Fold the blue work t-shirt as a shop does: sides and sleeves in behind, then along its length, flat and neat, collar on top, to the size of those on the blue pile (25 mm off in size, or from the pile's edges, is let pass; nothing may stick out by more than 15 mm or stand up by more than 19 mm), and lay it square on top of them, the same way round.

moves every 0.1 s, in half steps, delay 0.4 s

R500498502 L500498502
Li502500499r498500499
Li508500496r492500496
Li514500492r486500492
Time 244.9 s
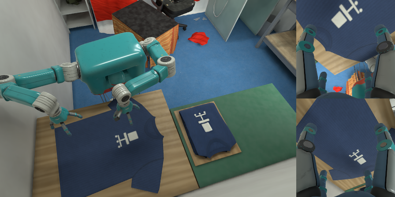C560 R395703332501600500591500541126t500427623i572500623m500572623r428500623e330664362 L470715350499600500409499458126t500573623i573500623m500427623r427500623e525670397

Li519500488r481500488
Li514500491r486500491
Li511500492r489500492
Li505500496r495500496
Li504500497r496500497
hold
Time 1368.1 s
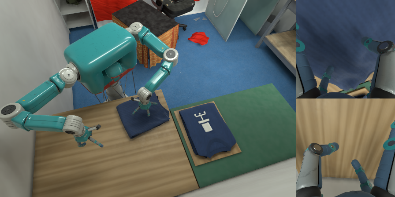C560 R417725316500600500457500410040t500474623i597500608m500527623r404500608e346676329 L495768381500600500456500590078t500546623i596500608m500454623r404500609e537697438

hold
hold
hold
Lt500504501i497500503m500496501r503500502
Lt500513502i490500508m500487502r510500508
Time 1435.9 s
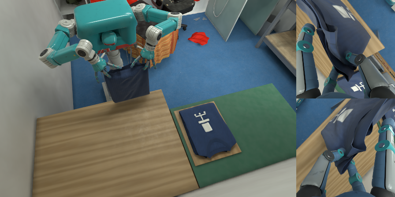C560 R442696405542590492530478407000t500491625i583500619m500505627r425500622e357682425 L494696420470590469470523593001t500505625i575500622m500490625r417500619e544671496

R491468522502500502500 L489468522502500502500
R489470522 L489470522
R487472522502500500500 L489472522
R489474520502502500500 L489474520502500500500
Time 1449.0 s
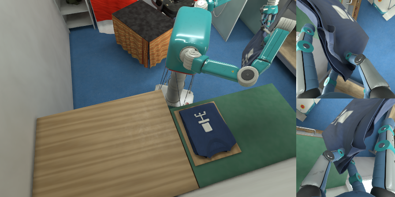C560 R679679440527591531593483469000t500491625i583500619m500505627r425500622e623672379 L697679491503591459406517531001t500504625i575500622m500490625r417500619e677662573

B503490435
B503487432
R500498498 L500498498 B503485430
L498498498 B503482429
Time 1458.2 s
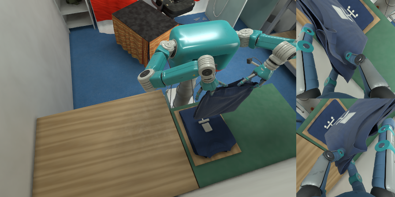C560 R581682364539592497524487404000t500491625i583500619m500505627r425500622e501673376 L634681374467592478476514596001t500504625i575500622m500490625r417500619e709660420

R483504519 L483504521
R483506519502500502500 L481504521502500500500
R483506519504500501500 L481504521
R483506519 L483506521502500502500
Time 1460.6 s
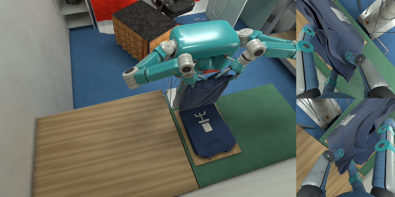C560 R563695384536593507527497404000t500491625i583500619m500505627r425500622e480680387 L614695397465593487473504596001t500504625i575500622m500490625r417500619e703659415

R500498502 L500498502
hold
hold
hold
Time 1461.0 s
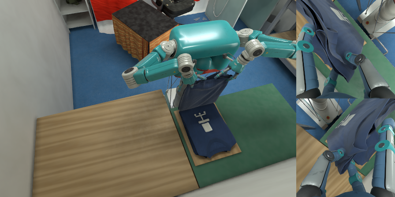C560 R562695385537593507527497404000t500491625i583500619m500505627r425500622e480680387 L614696398465593486473504596001t500504625i575500622m500490625r417500619e702659415

hold
hold
R500498502 L500498502
R500500502 L500500500
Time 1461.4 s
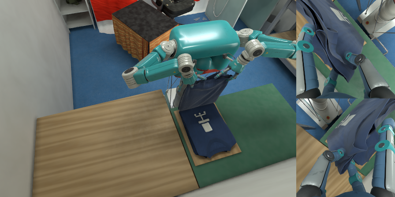C560 R562695385536593507527497404000t500491625i583500619m500505627r425500622e480680387 L614696398465593487473504596001t500504625i575500622m500490625r417500619e702660415

R500506500 L502504498
R502508498 L501508496
R501512494500500498500 L501510494
R503514491 L503512491500502502500
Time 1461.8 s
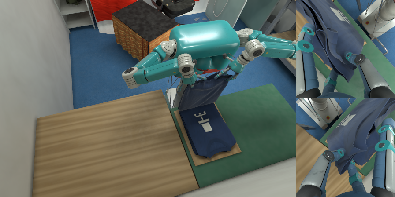C560 R562696385536593507527497404000t500491625i583500619m500505627r425500622e480681387 L614696398465593486473504596001t500504625i575500622m500490625r417500619e702660415

R502516490 L504516489
R506516487 L506516487
R508516483498502500500 L506516483
R505516481496502499500 L505514481498500498500
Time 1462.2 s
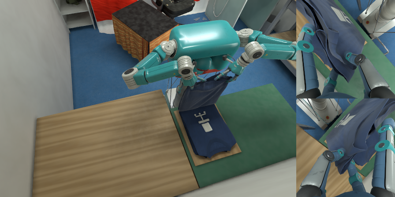C560 R563698383537593507527497404000t500491625i583500619m500505627r425500622e479682387 L614698396465593487473504596001t500504625i575500622m500490625r417500619e703661415

R505514481 L507514479496500499500
R507512479 L507512479
R509512478498500500500 L507512479498500500500
R507514479496500501500 L507514479
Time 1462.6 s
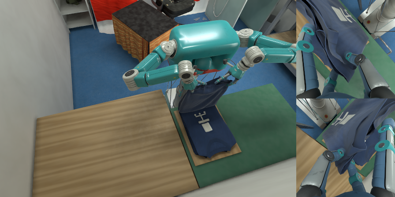C560 R564703380537593506526495404000t500491625i583500619m500505627r425500622e480685386 L616702392465593487473504596001t500504625i575500622m500490625r417500619e704664414

R505514479 L505514481498500500500
R505514479 L506514483
R507516481 L505514481
R507516481500500500500 L507514479
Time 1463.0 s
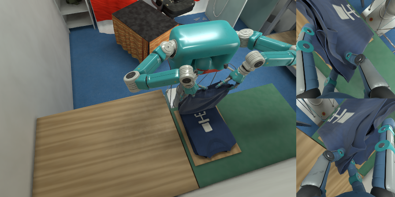C560 R566706375538592504526494404000t500491625i583500619m500505627r425500622e481687385 L617706387465592485473506596001t500504625i575500622m500490625r417500619e705667414

R505514481 L507516481502500500500
R505514481502500500500 L505516481
R505516481 L505514481
R505516481 L506514483
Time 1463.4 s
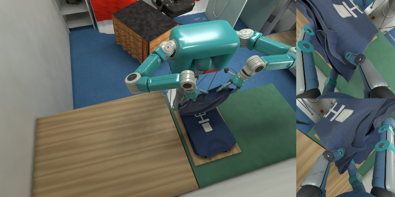C560 R567710370538592504526493404000t500491625i583500619m500505627r425500622e482689384 L618710382465592484473506596001t500504625i575500622m500490625r417500619e705670413

R506512485 L506512485
R504510487 L504510487
R502508490 L502508490
R503506493 L501506492
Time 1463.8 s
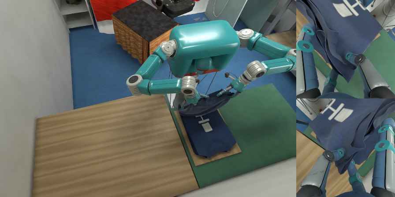C560 R568714365538592505526494404000t500491625i583500619m500505627r425500622e484692383 L620714378465592485473506596001t500504625i575500622m500490625r417500619e705673412

R501502496 L501504496
R500500498
R500498500
hold
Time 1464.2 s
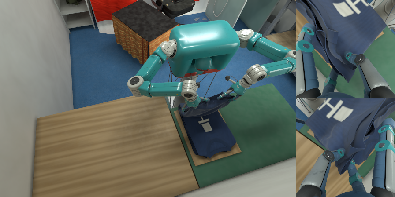C560 R569717362538592505526494404000t500491625i583500619m500505627r425500622e486694382 L621717374465592485473506596001t500504625i575500622m500490625r417500619e705675412

hold
L500498502502500500500
hold
hold
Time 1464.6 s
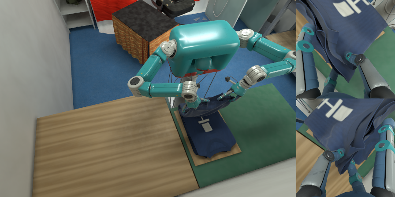C560 R570718361538592505526494404000t500491625i583500619m500505627r425500622e486694382 L621717374465592485473506596001t500504625i575500622m500490625r417500619e705676411

hold
hold
hold
hold
R500496500 L500496500
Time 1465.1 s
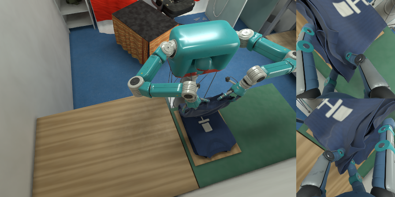C560 R570717361538592505526494404000t500491625i583500619m500505627r425500622e486694382 L621718374465593486473505596001t500504625i575500622m500490625r417500619e705676411

R502496498502500502500 L501496496
R503498493 L503496491500502502500
R504498487 L504498489502502502500
R504498485502500502500 L504498485
R504496485 L504496483502500500500
R504496485502500502500 L506496485504500501500
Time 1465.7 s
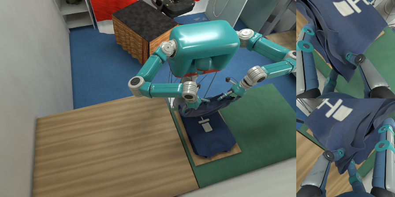C560 R570717360538593506526495404000t500491625i583500619m500505627r425500622e487694381 L621717373465593486473505596001t500504625i575500622m500490625r417500619e705676411

R506496483502500500500 L506496485
R506496483504500499500 L504498483502500500500
R504498485 L504498483502500500500
R504498485502500502500 L504496485502500502500
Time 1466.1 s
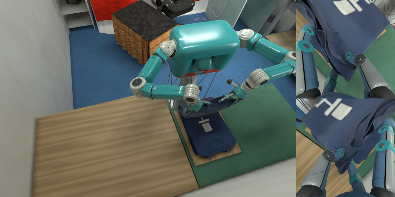C560 R571717357537593507527497404000t500491625i583500619m500505627r425500622e489694380 L622717369464593488474503596001t500504625i575500622m500490625r417500619e704677411

R504496487 L506496487502500502500e496494499
R505496491 L505498491502500500500e496494499
R501498496 L501496496
R500496500
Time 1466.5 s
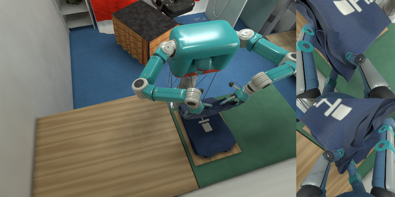C560 R572717353537593509527499404000t500491625i583500619m500505627r425500622e492694378 L624718365464593490474501597001t500504625i575500622m500490625r417500619e703678410

hold
R500496502
hold
hold
